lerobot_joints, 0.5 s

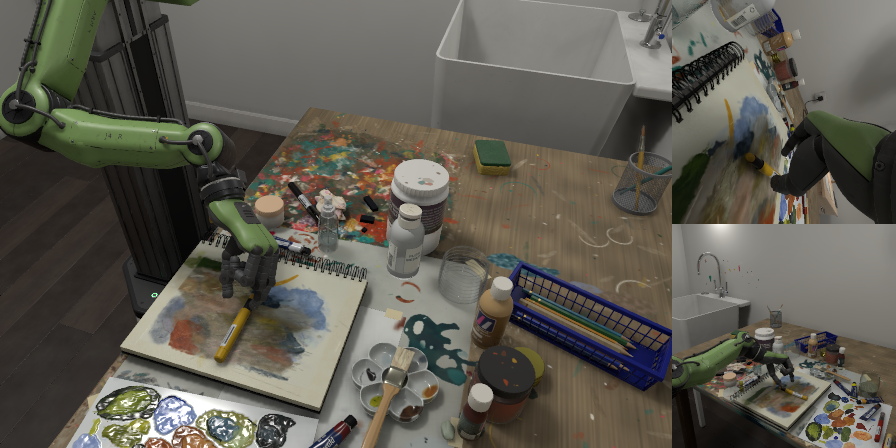R joints -7 50 102 -64 22, 454 -531 832, -4 -60 -80, 97 -21 10, 19, tips 15 22 124, 15 71 126, 6 43 75, -10 40 66. Torso joints 679. Camera 736 -957 1405, -23 71 -66, 95 32 1
{"j1.pos": -6.8, "j2.pos": 49.7, "j3.pos": 102.2, "j4.pos": -64.2, "j5.pos": 22.1, "grip.pos": 20, "thumb_x.pos": 14.5, "thumb_y.pos": 22.4, "thumb_z.pos": 124.3, "index_x.pos": 15.0, "index_y.pos": 70.5, "index_z.pos": 125.7, "middle_x.pos": 6.1, "middle_y.pos": 43.3, "middle_z.pos": 74.5, "ring_x.pos": -9.9, "ring_y.pos": 40.1, "ring_z.pos": 66.2, "t1.pos": 678.6}

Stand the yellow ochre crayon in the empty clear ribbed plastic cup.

{"j1.pos": -6.9, "j2.pos": 47.7, "j3.pos": 98.5, "j4.pos": -60.2, "j5.pos": 22.2, "grip.pos": 20, "thumb_x.pos": 14.7, "thumb_y.pos": 22.5, "thumb_z.pos": 124.3, "index_x.pos": 14.8, "index_y.pos": 70.8, "index_z.pos": 125.7, "middle_x.pos": 6.0, "middle_y.pos": 43.3, "middle_z.pos": 73.8, "ring_x.pos": -9.9, "ring_y.pos": 40.1, "ring_z.pos": 66.3, "t1.pos": 678.6}
